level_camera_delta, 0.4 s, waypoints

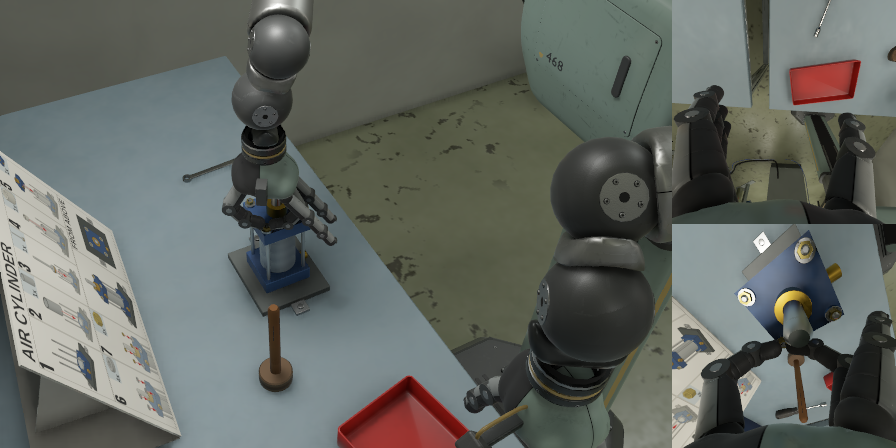R -72 842 801, 0 100 0, 100 0 -3, 4, tips 0 -12 129, 23 93 137, 0 10 130, -23 95 136. L 193 656 336, 0 100 0, -47 0 88, 126, tips 0 76 145, 23 -74 147, 0 -74 147, -23 -74 147. Base. Camera 996, 3 72 69, 100 -4 0

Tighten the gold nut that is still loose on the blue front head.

R500501500500519500496t500507496i500499501m500489494r500493505 L500500500500500500500 B500500500
